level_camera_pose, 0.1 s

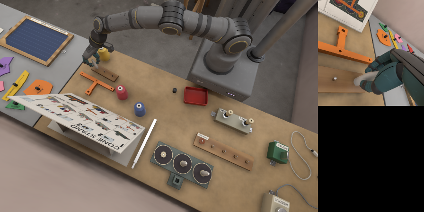R -300 708 501, 0 100 0, -89 0 -46, 17, tips 13 25 104, 18 54 105, 4 56 105. Base. Camera 761, 5 93 36, 100 -5 0
R425677375500600500411500454017t500500500i500500500m500500500 B500500500

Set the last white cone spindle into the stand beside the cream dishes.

R425677375500600500411500454002t501513496i500490497m500493499
